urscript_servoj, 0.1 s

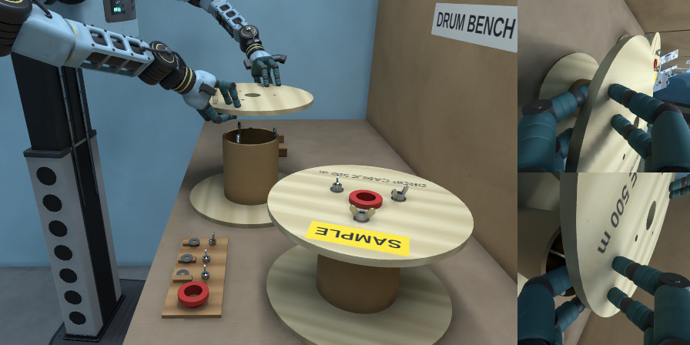R joints 35 78 -73 137 14 -24 42, 410 -124 1048, 59 59 -55, 32 46 83, 12, tips 19 -13 129, 19 15 129, -19 11 128, -19 -16 130. L joints 84 66 -115 109 -37 14 -79, 492 134 1048, 39 -75 -54, 17 -51 84, 9, tips 19 11 129, 19 -15 131, -19 -12 129, -19 15 130. Torso joints 851. Base. Camera 571 -1084 1299, -9 91 -40, 100 10 0
servoj([0.6065, 1.3549, -1.2773, 2.3885, 0.2424, -0.4120, 0.7400]) # right
rq_move(228) # right
set_thumb([0.019, -0.013, 0.129]) # right
set_index([0.019, 0.015, 0.129]) # right
set_middle([-0.019, 0.011, 0.128]) # right
set_ring([-0.019, -0.016, 0.130]) # right
servoj([1.4636, 1.1538, -2.0014, 1.9062, -0.6402, 0.2523, -1.3874]) # left
rq_move(233) # left
set_thumb([0.019, 0.011, 0.129]) # left
set_index([0.019, -0.015, 0.131]) # left
set_middle([-0.019, -0.012, 0.129]) # left
set_ring([-0.019, 0.015, 0.130]) # left
set_torso([0.851])
set_base([0.000, 0.000, 0.0000])

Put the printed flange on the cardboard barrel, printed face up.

servoj([0.5186, 1.5487, -1.2430, 2.3632, 0.0559, -0.2379, 0.9426]) # right
rq_move(255) # right
set_thumb([0.019, -0.007, 0.127]) # right
set_index([0.019, -0.003, 0.120]) # right
set_middle([-0.019, 0.002, 0.125]) # right
set_ring([-0.019, 0.004, 0.120]) # right
servoj([1.4767, 0.9168, -2.0324, 1.8217, -0.6748, 0.1669, -1.2914]) # left
rq_move(254) # left
set_thumb([0.019, 0.002, 0.125]) # left
set_index([0.019, 0.009, 0.118]) # left
set_middle([-0.019, 0.005, 0.121]) # left
set_ring([-0.019, -0.007, 0.119]) # left
set_base([0.000, 0.000, 0.0002])
